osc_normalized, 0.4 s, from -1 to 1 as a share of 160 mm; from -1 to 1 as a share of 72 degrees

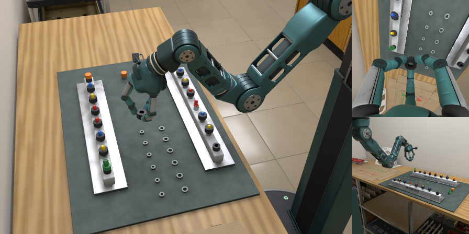R 598 47 1093, 21 -4 -98, -95 22 -21, 23, tips 0 -18 152, 17 10 152, -18 11 152. Base. Camera 645 887 1804, -13 -74 -66, -99 17 0

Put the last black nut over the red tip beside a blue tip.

[-0.395, -0.380, -0.146, 0.001, 0.002, -0.179, 0.89, 0.000, 0.000, 0.000, 0.000, 0.000, 0.000, -0.005, -0.002, 0.006, 0.000, 0.000, 0.000]
